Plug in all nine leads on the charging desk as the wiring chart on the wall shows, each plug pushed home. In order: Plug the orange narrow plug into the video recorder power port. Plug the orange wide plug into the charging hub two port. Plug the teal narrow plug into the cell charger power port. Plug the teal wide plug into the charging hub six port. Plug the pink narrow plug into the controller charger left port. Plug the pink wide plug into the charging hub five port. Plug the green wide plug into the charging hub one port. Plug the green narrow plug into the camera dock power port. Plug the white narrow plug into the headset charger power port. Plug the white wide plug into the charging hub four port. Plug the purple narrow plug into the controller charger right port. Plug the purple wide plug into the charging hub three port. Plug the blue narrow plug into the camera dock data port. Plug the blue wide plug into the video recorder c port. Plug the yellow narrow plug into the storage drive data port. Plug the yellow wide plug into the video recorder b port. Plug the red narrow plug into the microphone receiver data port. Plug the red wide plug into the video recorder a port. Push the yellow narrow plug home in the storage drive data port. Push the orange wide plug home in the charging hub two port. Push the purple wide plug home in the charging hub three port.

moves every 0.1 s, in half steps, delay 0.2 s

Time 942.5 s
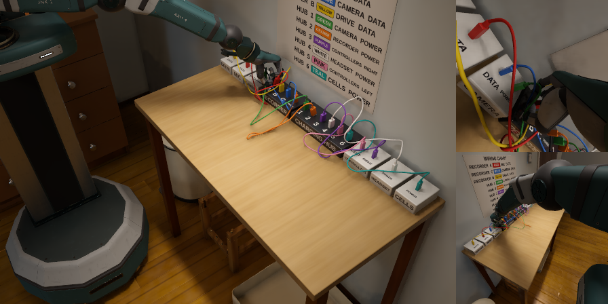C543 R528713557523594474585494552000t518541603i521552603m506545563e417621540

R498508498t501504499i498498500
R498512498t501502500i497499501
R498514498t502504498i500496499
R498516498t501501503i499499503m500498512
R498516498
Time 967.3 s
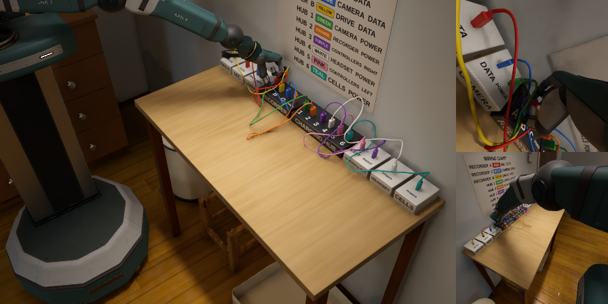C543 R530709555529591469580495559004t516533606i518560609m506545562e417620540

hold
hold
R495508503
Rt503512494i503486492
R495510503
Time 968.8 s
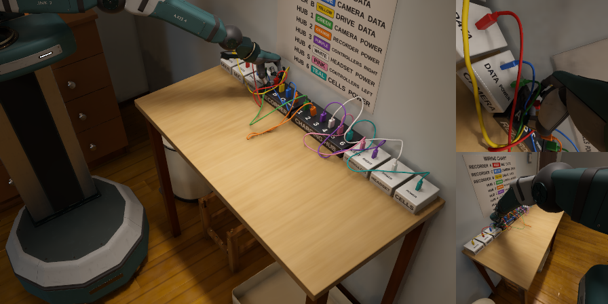C543 R530712556529591469580495560005t515533606i519561609m506545562e417622540

R496516499
hold
hold
Rt503508499i500495499
hold
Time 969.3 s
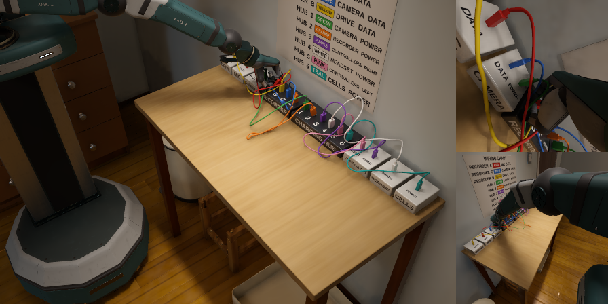C543 R529714556528591469580495560000t516539602i520550603m506545563e417623540

hold
R500506498t503510497i501494497
R500502498
Ri501493496
Rt504510496i501492496
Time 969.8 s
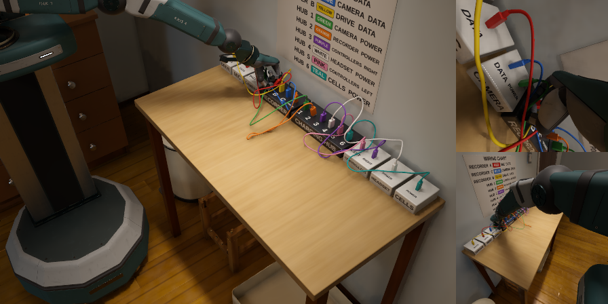C543 R528713556528591469580496560000t516540604i521550605m506545563e417621540

Rt503510496
Rt504511495
hold
R500502500t504512495i502491495
hold
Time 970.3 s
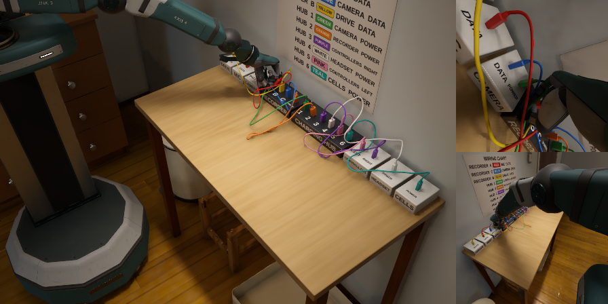C543 R528713556528591469580496560000t515540604i520549606m506545563e417621540

R502502500
Rt504513494i502490494
hold
Ri502490493
R500500502t503509495i501495495m500500502
R497496504t502498499i499506499m500499506
R499490506t502490501i498515500m500499509
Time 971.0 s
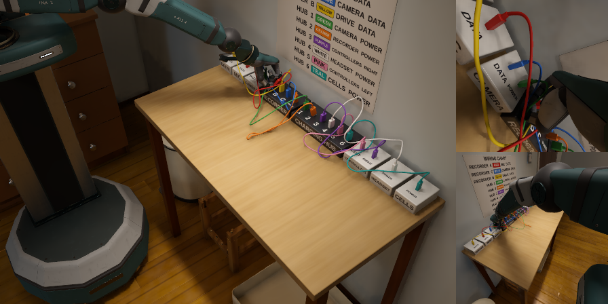C543 R528713556528591469580496560000t515540606i520549607m506545563e417620540

R501484506500498500500t501489500i497515501m500501507
R501482504t501489501i498512501m500500506
R502482502t500494501i499506501
R502486502
hold
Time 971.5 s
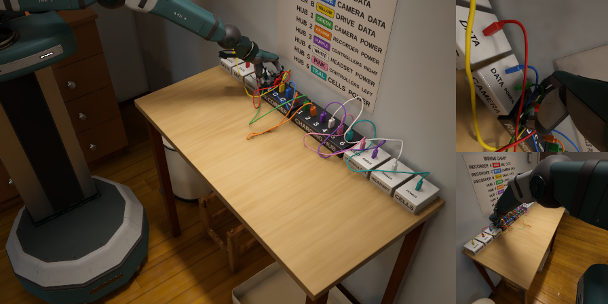C543 R528710557528591469580496560011t517529606i518566607m507544573e417617541

R500498500
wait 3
Rm499494498
Rm499498492
Rm499499492
Rm500500493
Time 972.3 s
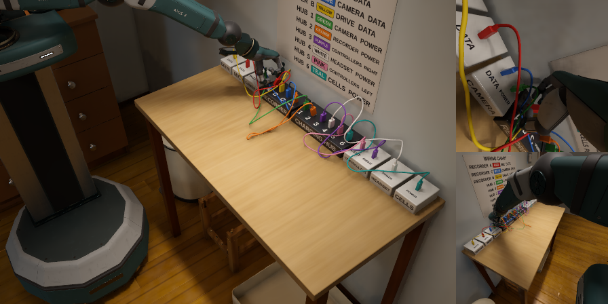C543 R528708558528591469580496560012t517527607i518567608m506541573e417616541

hold
Rm500499498
hold
hold
hold
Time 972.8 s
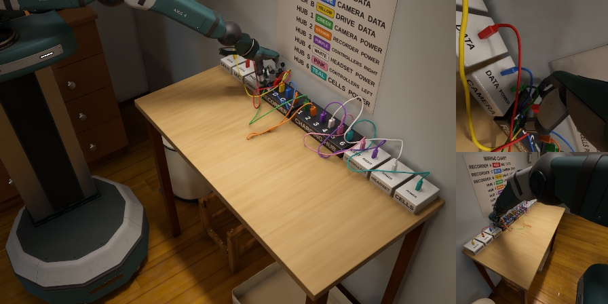C543 R528708558528591469580496560012t517527607i518567608m506540564e417616541

R512498492496496501500
R523496487491494502500
R520500484493496503500
R513502488
R511504488
R511504488
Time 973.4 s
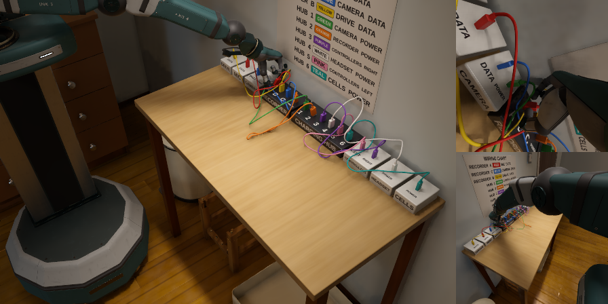C543 R531708556528590466578499563010t517527607i518564607m506540564e417624540

R509504486
hold
hold
R504502482
R500502482i499506501
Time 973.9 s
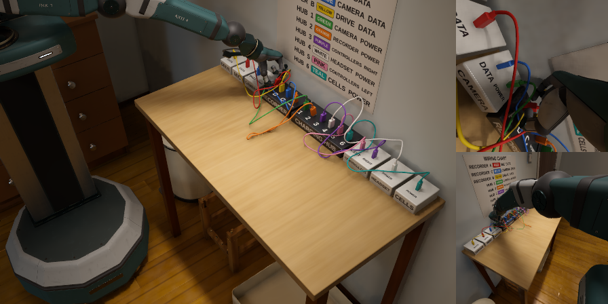C543 R532708556530589466577498563009t517527607i518561607m506540564e417624540

R498502481
hold
R501500484499502504500
R502500488
hold
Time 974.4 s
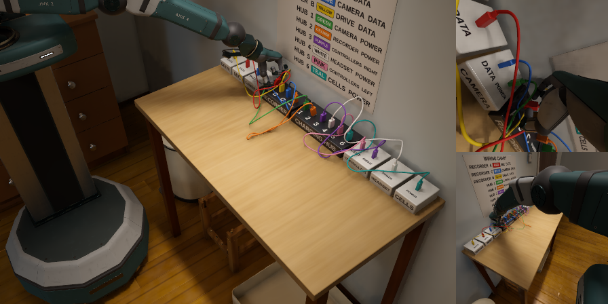C543 R531709555528590466578499563011t517527607i517566608m506540564e417622540

hold
hold
hold
R499500496
hold
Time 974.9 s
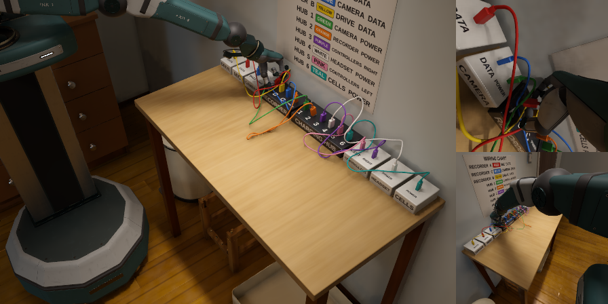C543 R531709554528590466578500562012t517527607i517567608m506540564e417623539

hold
hold
R500498498t501505500i501495500m501504510
R500496498
Ri500495500
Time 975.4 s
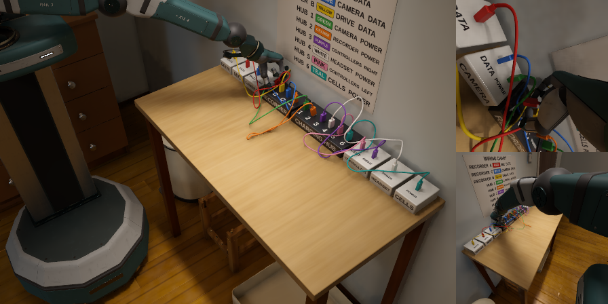C543 R531709553527590466578500562011t517528607i517566608m506541566e417623539

Rt500502500i500502500m500501503
hold
Rt499498500i500499500
Rt500499499i501495499m500500499
Rt500503497i501492497m500500497
